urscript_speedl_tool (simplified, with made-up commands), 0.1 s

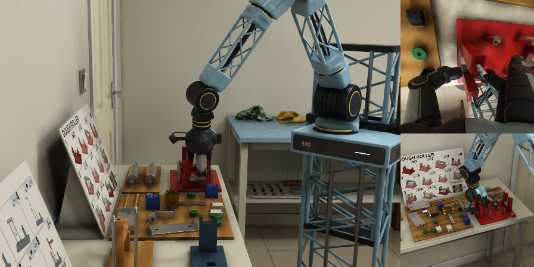R 8 491 1607, -1 98 21, -6 -21 98, 18, tips 0 -22 158, 30 103 173, 0 19 161, -30 95 176. Base. Camera 1404, 0 21 98, 100 -2 0

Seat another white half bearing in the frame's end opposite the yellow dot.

speedl(in_tool([0.004, -0.012, 0.005, 0.00, 0.00, 0.00]), a=5)
rq_move(250)
set_thumb([0.000, -0.032, 0.020])
set_index([0.000, -0.019, 0.024])
set_middle([0.000, 0.056, 0.032])
set_ring([0.000, 0.000, 0.000])
set_base([0.000, 0.000, 0.00])
